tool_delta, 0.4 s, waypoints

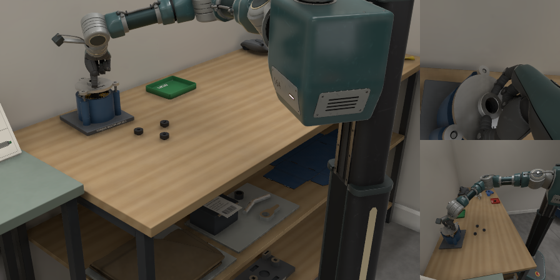R -345 613 1570, 0 100 -1, -22 1 97, 21, tips 17 22 107, 18 71 108, 6 45 63, -10 42 56, -22 42 51. Base. Camera 731, 0 45 89, 100 -1 0

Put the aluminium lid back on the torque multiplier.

R500500504500501499485t501515495i502485493m500500500r500500500l501499500 B500500500
